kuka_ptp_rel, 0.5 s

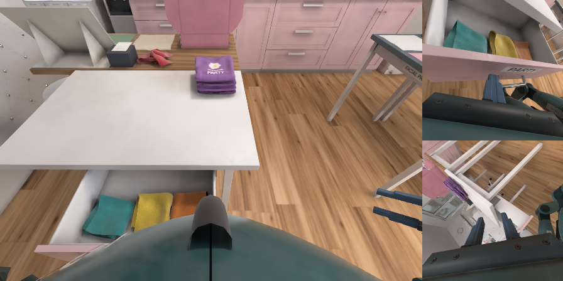R joints 88 116 -126 108 164 -48 2, 284 -405 865, 57 70 -43, -61 1 -79, 37. L joints 22 93 -115 123 82 43 -18, 170 317 739, 66 -43 -62, -31 -90 29, 0. Torso joints 365. Base. Head 0 49. Camera 107 0 1290, 66 0 -75, 0 -100 0

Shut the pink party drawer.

L: PTP_REL {A1 2.98, A2 -3.81, A3 4.37, A4 -0.12, A5 12.01, A6 0.82, A7 -9.28}
